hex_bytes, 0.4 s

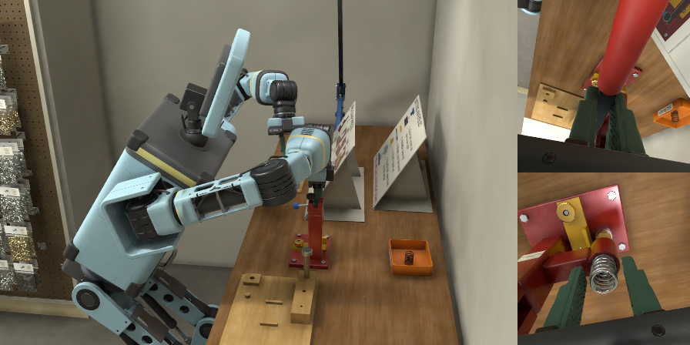R 150 894 1704, 0 100 0, 17 0 99, 37. L 70 825 1883, 4 87 -49, 100 1 10, 14. Base. Camera 1041, -1 42 91, 100 3 0

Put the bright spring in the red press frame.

7F97FD7B78008008009E2800800800800800800FFF800800800
